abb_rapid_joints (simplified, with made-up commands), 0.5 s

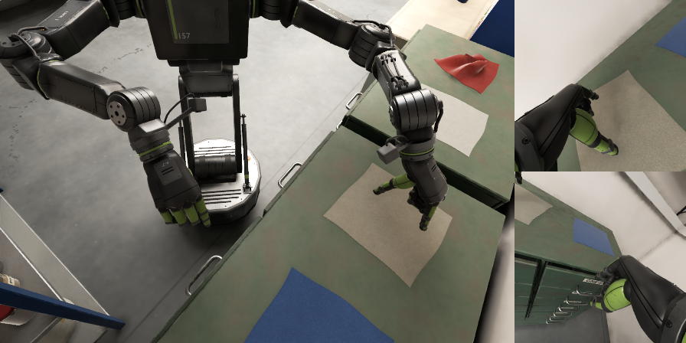R joints 91 24 -84 79 -116 53 -139, 642 -17 181, 16 15 -98, 90 39 20, 21, tips 12 20 126, 22 72 129, 5 40 105, -10 40 109, -23 46 104. L joints 86 45 -73 61 54 -75 54, 665 419 163, 4 -7 -100, -80 -60 1, 70, tips 15 12 123, 15 -103 125, 6 -43 74, -10 -40 66, -21 -38 61. Torso joints 434. Camera 886 39 683, -55 12 -83, 13 99 6
T_ROB_R: MoveAbsJ [90.9,24.0,-84.2,79.4,-116.2,53.4,-139.4], v10, fine, tool0;
T_ROB_R: g_MoveTo 20.8;
T_ROB_R: Set_thumb [12.5,20.4,126.4];
T_ROB_R: Set_index [22.0,72.4,129.4];
T_ROB_R: Set_middle [5.2,39.9,105.3];
T_ROB_R: Set_ring [-10.4,39.8,109.3];
T_ROB_R: Set_little [-23.2,46.0,103.9];
T_ROB_L: MoveAbsJ [86.5,45.4,-72.9,61.0,54.2,-75.2,53.8], v10, fine, tool0;
T_ROB_L: g_MoveTo 70.4;
T_ROB_L: Set_thumb [14.8,12.1,122.8];
T_ROB_L: Set_index [15.4,-103.2,124.6];
T_ROB_L: Set_middle [6.1,-43.4,74.4];
T_ROB_L: Set_ring [-9.8,-40.2,66.5];
T_ROB_L: Set_little [-20.7,-38.0,61.1];
Set_torso [434.3];

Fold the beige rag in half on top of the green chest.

T_ROB_R: g_MoveTo 73.3;
T_ROB_R: Set_thumb [14.5,-13.8,122.3];
T_ROB_R: Set_index [16.3,105.8,123.6];
T_ROB_R: Set_middle [6.1,43.5,74.3];
T_ROB_R: Set_ring [-9.8,40.3,67.5];
T_ROB_R: Set_little [-21.1,39.4,60.8];
T_ROB_L: Set_thumb [14.9,12.0,123.0];
T_ROB_L: Set_index [15.2,-105.5,124.1];
T_ROB_L: Set_middle [6.1,-42.9,74.6];
T_ROB_L: Set_ring [-9.7,-39.9,66.9];
T_ROB_L: Set_little [-20.7,-39.0,60.3];
